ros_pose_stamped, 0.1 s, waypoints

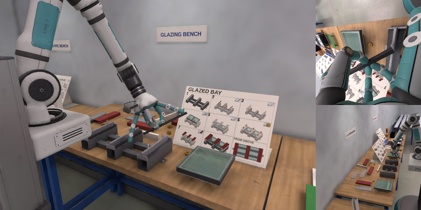R 373 -245 165, -1 -56 -83, 86 42 -29, 10, tips 0 -13 132, 113 -37 128, 8 11 132, -7 11 132, -113 -37 129. Base. Camera -305 -687 512, 80 52 -30, 54 -84 -2
pose: {position: {x: 0.3733, y: -0.2446, z: 0.1655}, orientation: {x: 0.475, y: 0.830, z: -0.255, w: 0.143}}
gripper: {position: 0.0103}
thumb: {thumb_x: 0.0000, thumb_y: -0.0132, thumb_z: 0.1316}
index: {index_x: 0.1130, index_y: -0.0368, index_z: 0.1285}
middle: {middle_x: 0.0076, middle_y: 0.0108, middle_z: 0.1320}
ring: {ring_x: -0.0073, ring_y: 0.0109, ring_z: 0.1325}
little: {little_x: -0.1126, little_y: -0.0368, little_z: 0.1290}
base: {forward: 0.0000, left: 0.0000, turn_left: 0.000}

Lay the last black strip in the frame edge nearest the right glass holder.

pose: {position: {x: 0.3737, y: -0.2008, z: 0.1582}, orientation: {x: 0.299, y: 0.900, z: -0.302, w: 0.098}}
gripper: {position: 0.0000}
thumb: {thumb_x: 0.0000, thumb_y: -0.0098, thumb_z: 0.1293}
index: {index_x: 0.1132, index_y: -0.0369, index_z: 0.1282}
middle: {middle_x: 0.0051, middle_y: 0.0069, middle_z: 0.1292}
ring: {ring_x: -0.0055, ring_y: 0.0072, ring_z: 0.1295}
little: {little_x: -0.1128, little_y: -0.0369, little_z: 0.1289}
base: {forward: 0.0000, left: -0.0003, turn_left: 0.000}
